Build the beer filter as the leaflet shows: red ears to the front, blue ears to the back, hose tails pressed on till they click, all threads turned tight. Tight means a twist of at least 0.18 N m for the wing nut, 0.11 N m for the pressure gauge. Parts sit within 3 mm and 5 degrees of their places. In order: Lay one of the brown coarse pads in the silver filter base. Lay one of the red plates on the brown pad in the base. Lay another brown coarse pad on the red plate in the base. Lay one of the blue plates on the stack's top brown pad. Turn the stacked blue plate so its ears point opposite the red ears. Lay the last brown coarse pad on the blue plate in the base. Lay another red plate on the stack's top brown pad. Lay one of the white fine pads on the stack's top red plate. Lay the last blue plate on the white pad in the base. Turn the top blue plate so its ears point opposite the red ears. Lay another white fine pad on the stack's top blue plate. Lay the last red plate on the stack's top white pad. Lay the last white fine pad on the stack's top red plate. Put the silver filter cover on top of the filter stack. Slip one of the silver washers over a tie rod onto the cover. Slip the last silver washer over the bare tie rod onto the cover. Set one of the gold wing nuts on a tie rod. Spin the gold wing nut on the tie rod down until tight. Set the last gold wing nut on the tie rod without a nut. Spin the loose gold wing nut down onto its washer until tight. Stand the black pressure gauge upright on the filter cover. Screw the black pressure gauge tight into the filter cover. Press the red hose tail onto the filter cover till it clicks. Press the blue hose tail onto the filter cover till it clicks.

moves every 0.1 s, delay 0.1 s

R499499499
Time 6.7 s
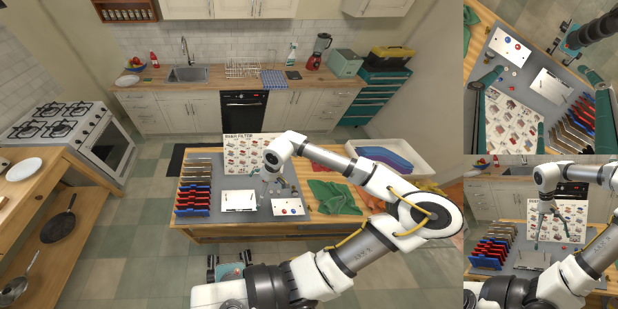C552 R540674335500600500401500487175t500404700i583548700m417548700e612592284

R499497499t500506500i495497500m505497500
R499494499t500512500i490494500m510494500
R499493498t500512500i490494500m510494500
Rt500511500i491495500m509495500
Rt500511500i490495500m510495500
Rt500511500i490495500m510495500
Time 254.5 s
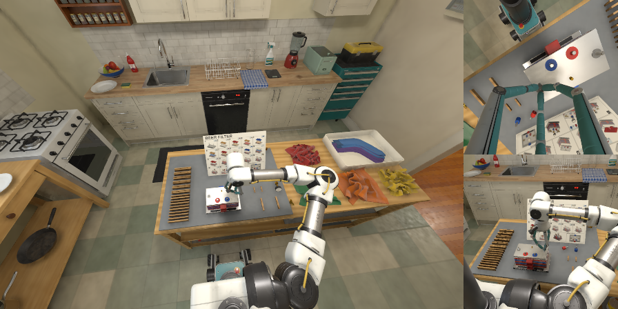C552 R505711349500600500439500580009t500488699i508505700m491505700e595644332

R499503499
R499505499
R499508499
R499511499
R499511499m508496497
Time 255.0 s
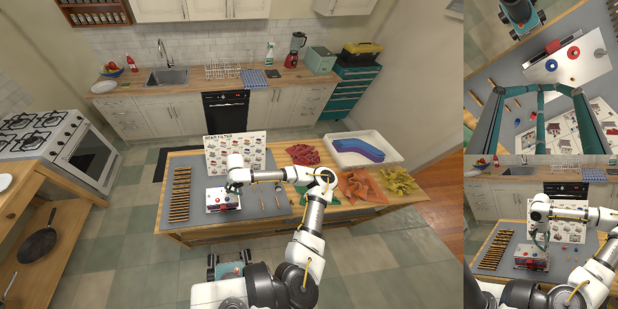C552 R505714349500600500439500580009t500488699i508505700m491505700e595646332

R499508499t500504499i496498498m505498498
R499504499t500499500i502501499m499501499
Rt500495500i506504500m495503500
Ri507504500m494504500
Rt500496500
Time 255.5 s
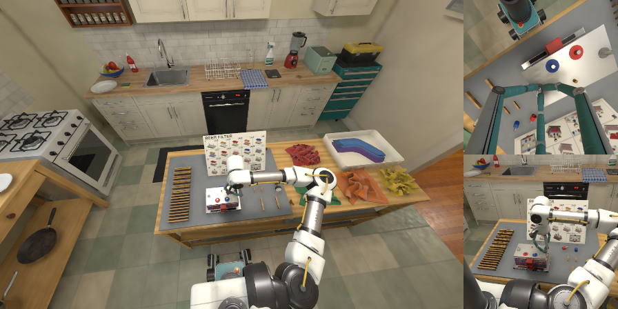C552 R505716349500600500439500580018t500484699i513508699m487508699e595647332

Rt500499500i502501500m498501500
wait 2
R499494499
R500489499500499500500t500498500i502501500m498501500
R506481500501497501500
R515476501502495501500
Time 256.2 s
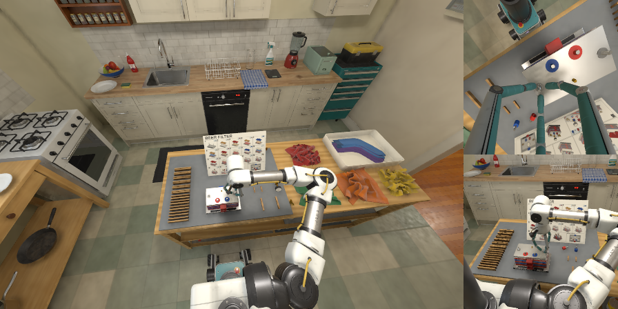C552 R506714349500600500439499579025t500481699i517510699m484510699e595646332

R531477504503489503500
R547482506504484504500e551499466
R561489508505479505500
R570496509506477506500
R574503508506475507500
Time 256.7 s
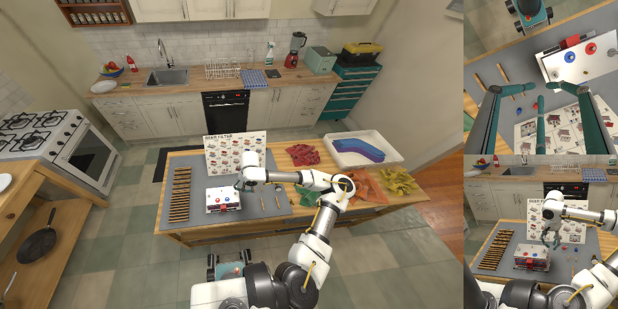C552 R523707352493600505424492565026t500480699i517510699m483510699e614646319

R575508506506475508500
R575512503506475508500
R574516501505475508500
R573520498505475508500
R573523496504475508500
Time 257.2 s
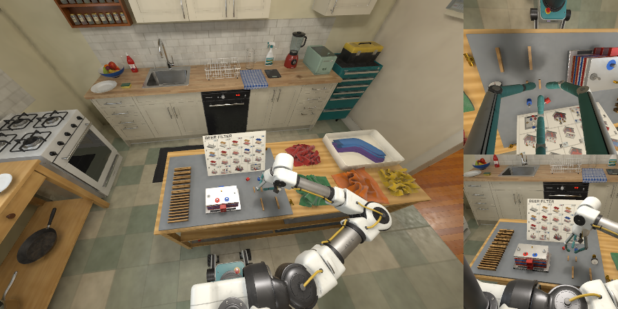C552 R550712355479598507409478536026t500480699i517510699m483510699e635653292

R572526493503475508500
R571528491503475508500
R569532489502476508500
R567534487502477508500
R565537486501477508500
